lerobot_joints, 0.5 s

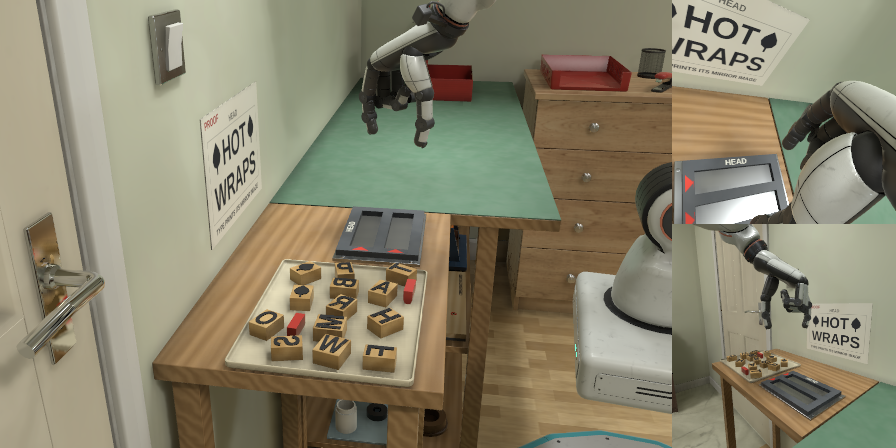R joints 0 -20 117 -37 60 23, 519 -38 1019, 1 2 -100, 87 -48 0, 59, tips 22 10 177, 22 119 178, 9 62 106, -14 57 93, -30 55 85. Torso joints 355. Base. Camera 286 1058 1320, 27 -88 -39, -96 -29 -1
{"j1.pos": -0.5, "j2.pos": -19.8, "j3.pos": 116.9, "j4.pos": -37.3, "j5.pos": 59.8, "j6.pos": 22.5, "grip.pos": 44, "thumb_x.pos": 21.7, "thumb_y.pos": 9.8, "thumb_z.pos": 176.8, "index_x.pos": 21.7, "index_y.pos": 119.4, "index_z.pos": 178.2, "middle_x.pos": 8.6, "middle_y.pos": 61.8, "middle_z.pos": 105.6, "ring_x.pos": -14.4, "ring_y.pos": 56.7, "ring_z.pos": 93.4, "little_x.pos": -30.3, "little_y.pos": 55.3, "little_z.pos": 84.8, "t1.pos": 354.7, "forward.pos": 0.0, "left.pos": 0.0, "turn_left.pos": 0.0}

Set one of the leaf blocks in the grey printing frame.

{"j1.pos": -18.4, "j2.pos": -4.3, "j3.pos": 106.7, "j4.pos": -63.4, "j5.pos": 86.7, "j6.pos": 67.0, "grip.pos": 24, "thumb_x.pos": 21.6, "thumb_y.pos": 29.3, "thumb_z.pos": 176.9, "index_x.pos": 21.7, "index_y.pos": 103.7, "index_z.pos": 178.2, "middle_x.pos": 8.5, "middle_y.pos": 61.7, "middle_z.pos": 105.5, "ring_x.pos": -14.6, "ring_y.pos": 56.8, "ring_z.pos": 93.4, "little_x.pos": -29.9, "little_y.pos": 55.3, "little_z.pos": 84.6, "t1.pos": 354.7, "forward.pos": 0.0, "left.pos": 0.0, "turn_left.pos": 0.0}
